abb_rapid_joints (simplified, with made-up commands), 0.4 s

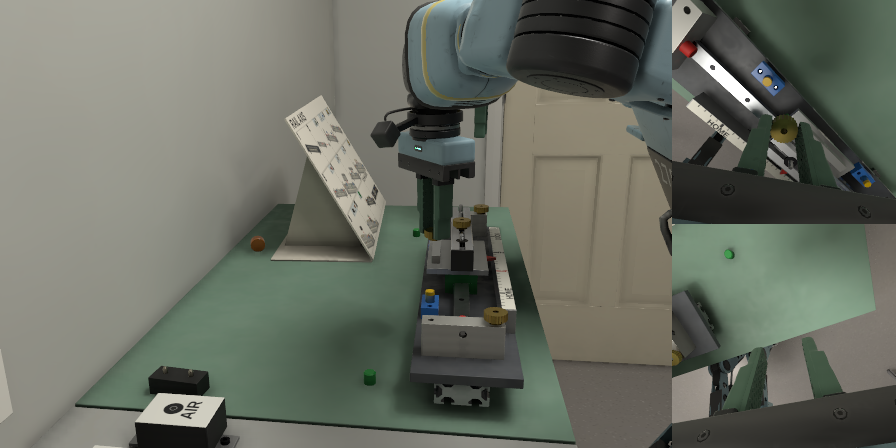R joints 120 79 -73 124 -77 108 54, 370 -380 1068, 0 0 -100, -13 -99 0, 36. L joints 138 34 -106 110 -73 81 106, 448 132 1017, -1 0 -100, 55 -83 -1, 25. Torso joints 425. Base. Camera 428 964 1268, 17 -94 -28, -98 -17 -3
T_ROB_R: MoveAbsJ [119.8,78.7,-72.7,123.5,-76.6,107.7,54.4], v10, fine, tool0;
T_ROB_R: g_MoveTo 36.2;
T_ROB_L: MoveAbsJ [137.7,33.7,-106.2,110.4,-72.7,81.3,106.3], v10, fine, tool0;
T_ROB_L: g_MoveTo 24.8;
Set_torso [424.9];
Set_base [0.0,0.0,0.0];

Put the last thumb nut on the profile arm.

T_ROB_R: MoveAbsJ [119.5,78.7,-72.9,123.6,-76.7,107.6,54.4], v10, fine, tool0;
T_ROB_L: MoveAbsJ [142.8,26.4,-107.5,113.5,-67.9,77.1,140.0], v200, fine, tool0;
T_ROB_L: g_MoveTo 0.0;
Set_base [0.0,-0.1,0.0];
